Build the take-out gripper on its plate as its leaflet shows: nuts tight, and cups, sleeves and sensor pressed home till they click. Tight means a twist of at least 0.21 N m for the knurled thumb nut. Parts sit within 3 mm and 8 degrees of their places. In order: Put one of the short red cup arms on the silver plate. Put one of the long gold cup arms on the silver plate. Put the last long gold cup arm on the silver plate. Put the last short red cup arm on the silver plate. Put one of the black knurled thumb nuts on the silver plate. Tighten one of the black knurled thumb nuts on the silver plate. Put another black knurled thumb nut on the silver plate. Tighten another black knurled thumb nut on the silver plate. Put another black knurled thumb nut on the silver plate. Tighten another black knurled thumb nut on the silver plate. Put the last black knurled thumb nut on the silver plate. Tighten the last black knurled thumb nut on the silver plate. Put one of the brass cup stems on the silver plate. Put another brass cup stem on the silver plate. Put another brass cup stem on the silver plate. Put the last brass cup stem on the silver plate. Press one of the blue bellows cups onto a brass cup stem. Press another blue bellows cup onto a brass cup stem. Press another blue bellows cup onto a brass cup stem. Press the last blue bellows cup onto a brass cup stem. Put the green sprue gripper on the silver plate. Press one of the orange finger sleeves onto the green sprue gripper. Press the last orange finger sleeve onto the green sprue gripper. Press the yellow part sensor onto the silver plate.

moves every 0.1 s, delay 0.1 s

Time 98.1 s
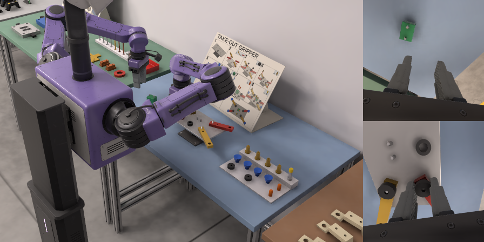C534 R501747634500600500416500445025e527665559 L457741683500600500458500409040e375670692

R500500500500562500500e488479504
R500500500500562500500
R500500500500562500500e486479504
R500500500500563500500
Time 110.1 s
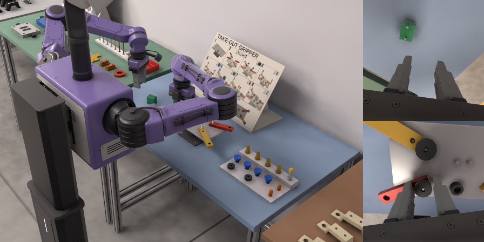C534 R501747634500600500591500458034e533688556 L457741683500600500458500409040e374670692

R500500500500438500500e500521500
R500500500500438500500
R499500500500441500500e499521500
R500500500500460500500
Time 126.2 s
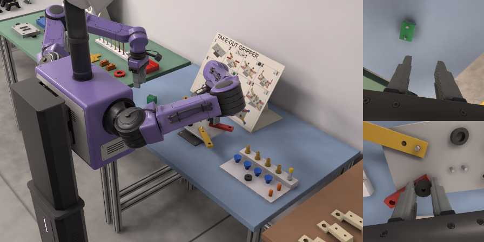C534 R532747621500600500449500586027e533668540 L457741683500600500458500409040e375670692

R500502499500563500500
R500502500500563500500e493484505
R500502500500563500500
R500502500500564500500e490482507
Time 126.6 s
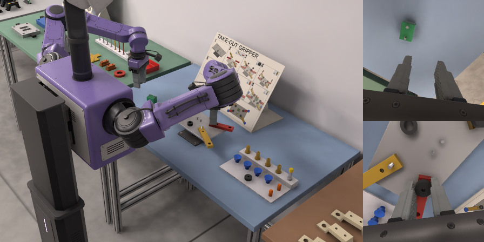C534 R532747621500600500527500596027e531662543 L457741683501600500458500409040e375669692

R499502500500563500500e485476510
R499502500500563500500e473464519
R499502500500559500500e463456527
R500502500500541500500
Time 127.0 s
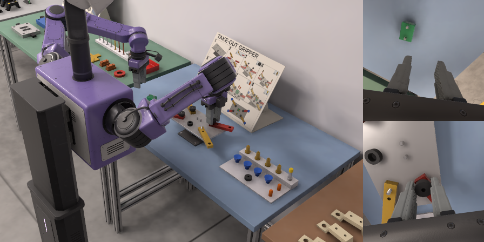C534 R532747621500600500588500548027e522650549 L457741683500600500458500409040e375670692

R500502500500520499500
hold
hold
hold
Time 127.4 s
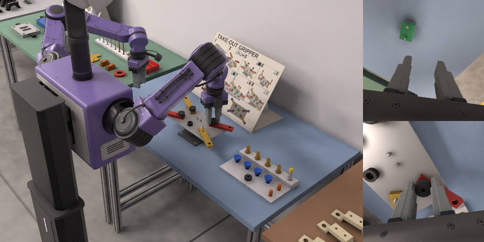C534 R532747621500600500595500532027e519646551 L457741683500600500458500409040e375669692

R500500500500500500500
hold
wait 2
R500501500500488500510e498499502
R500501500500475500507e496497504
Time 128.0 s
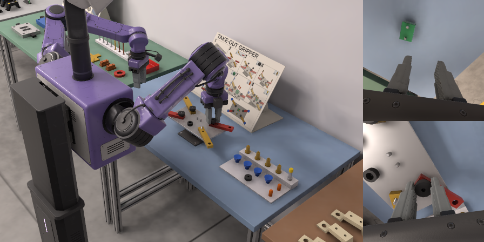C534 R532747621500600500594500535032e518646552 L457741683500600500458500409040e375669692

R500501500500459500500
R500500500500447500500
R500500500500440500500
R500501500500438500500e518518487
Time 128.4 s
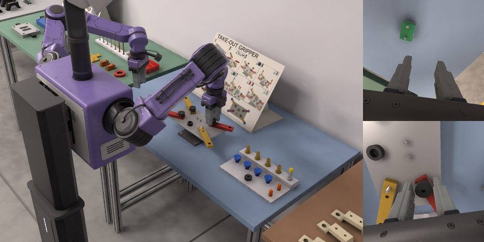C534 R532747621500600500555500583034e521648550 L457741683501600500458500409040e375669692

R500500500500438500500
R500500500500438500500e518522487
R500500500500438500500
R500500500500438500500
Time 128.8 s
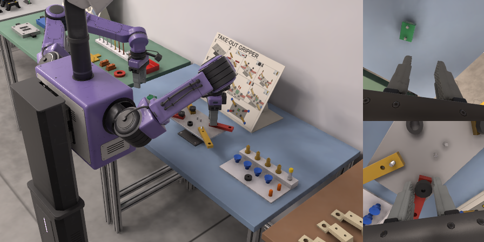C534 R532747621500600500478500598034e527656545 L457741683501600500458500409040e375669692

R500500500500438500500e512520491
R500500500500438500500
R500500500500438500500e511521492
R500500500500438500500
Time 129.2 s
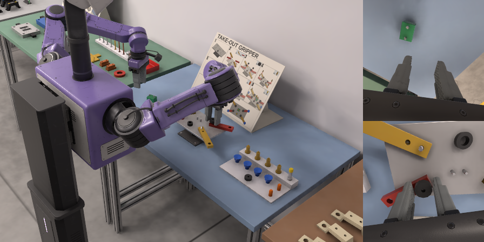C534 R532747621500600500414500552034e531663542 L457741683500600500458500409040e374670692

R500500500500438500500e509520494
R500500500500438500500
R500500500500438500500
R500500499500438500500e506518495
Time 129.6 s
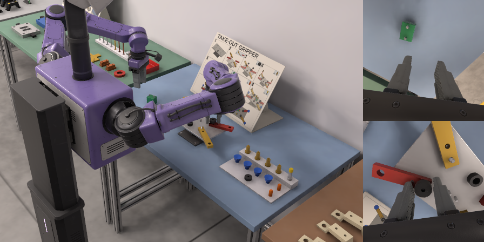C534 R532747621500600500404500474034e534670540 L457741683500600500458500409040e375669692

R500500500500438500500
R500500499500438500500
R500500500500438500500e504517497
R500500500500437500500
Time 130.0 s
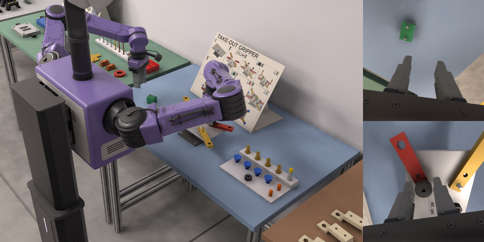C534 R532747621500600500452500412034e536676538 L457741683500600500458500409040e375669692

R500500500500437500500
R501500500501438500500e503516496
R500500500501438500500
R500500500500438500500
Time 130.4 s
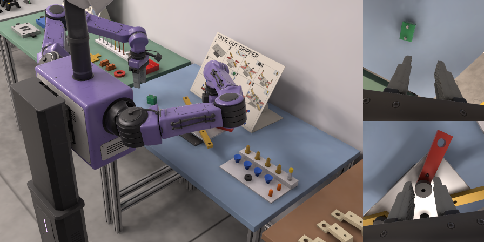C534 R532747621500600500531500405034e537682537 L457741683501600500458500409040e375669692

R500500500500438499500e501514500
R500500500500438500500
R499500500500438500500e501516499
R500499500500438500500
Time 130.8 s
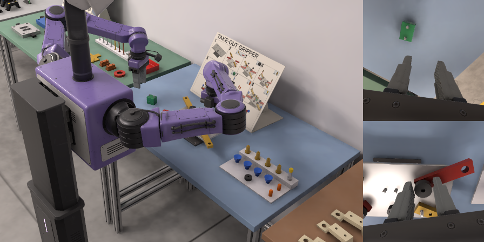C534 R532747621500600500590500457034e537687537 L457741683501600500458500409040e374670692

R500501500500438500500e501518499 Le500500501
R500500500500439500500e500521499
R500500500500446500500
R500500500500454500500
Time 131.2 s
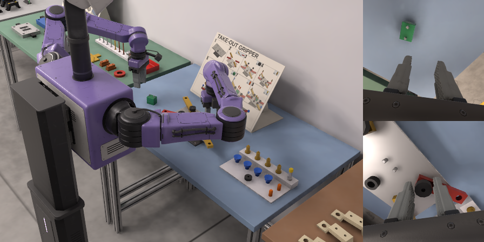C534 R532747621500600500595500532034e537693537 L457741683500600500458500409040e374670692

R499500500500460500500e498522502
R500500500500472500500e498523500
hold
hold
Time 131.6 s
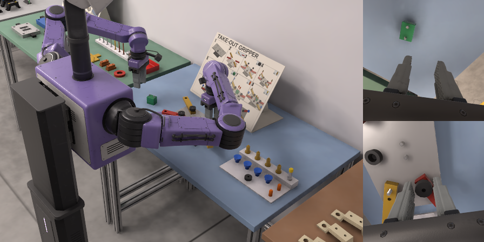C534 R532747621500600500576500566034e537700537 L457741683500600500458500409040e374670692

R500500500500500500500
R499500500
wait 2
R500500500500511500466
R500500500500524500500e500498501
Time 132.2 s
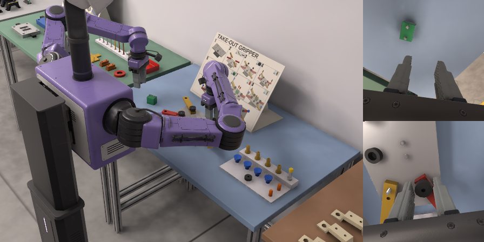C534 R532747621500600500578500563026e537700537 L457741683500600500458500409040e374670692

R500500500500541500500
R500500500500553500500
R500500499500560500500e501487500
R500500499500562500500
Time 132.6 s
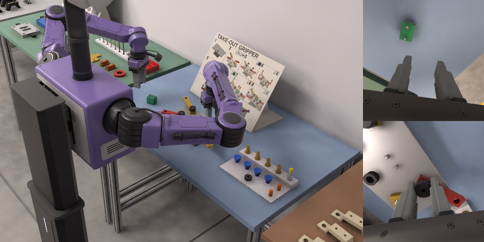C534 R532747621500600500600500506025e537696537 L457741683500600500458500409040e375670693

R500500499500562500500
R500500499500563500500e501486500
R500500499500563500500
R500500500500562500500e500488500
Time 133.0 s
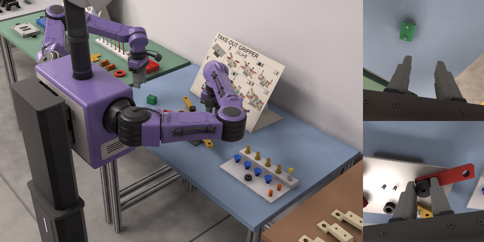C534 R532747621500600500573500432025e537691537 L457741683500600500458500409040e374670692

R500500500500562500500
R500500500500562500500e499486501
R500500500500563500500 Le502497499
R500500500500563500500e499487500
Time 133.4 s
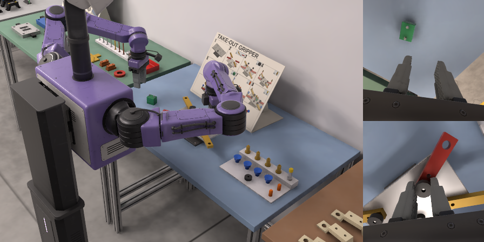C534 R532747621500600500501500400025e537685537 L457741683500600500458500409040e374670692

R500500500500562500500
R500500500500562500500e499489500
R500500500500562500500
R500500500500562500500
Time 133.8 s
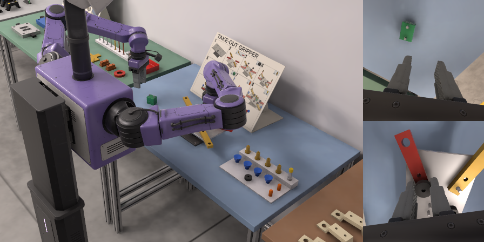C534 R532747621500600500429500430025e537680538 L457741683500600500458500409040e375669692

R500500500500562500500e497485502
R500500500500563500500
R500500500500563500500e496485503
R500500500500562500500e496485503
